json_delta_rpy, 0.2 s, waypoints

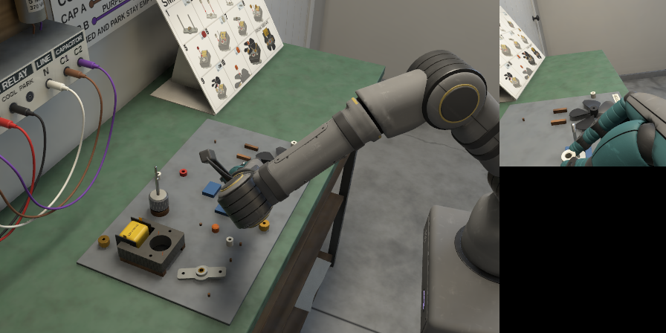R 552 27 970, 66 -41 -63, -53 -85 -1, 1, tips 12 29 105, 13 49 107, 6 37 56. Base. Camera 339 749 1608, 18 -75 -63, -96 -26 3

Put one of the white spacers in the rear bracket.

{"arm": {"position": {"x": -14.8, "y": 7.4, "z": -8.8}, "rotation": {"roll": 0.0, "pitch": 0.3, "yaw": -1.2}, "grip": 0.00, "thumb": {"thumb_x": 2.0, "thumb_y": 8.0, "thumb_z": -2.0}, "index": {"index_x": 1.3, "index_y": -9.1, "index_z": -2.6}, "middle": {"middle_x": 0.0, "middle_y": 0.0, "middle_z": -0.1}}, "base": {"forward": 0.2, "left": 0.1, "turn_left": 0.0}}
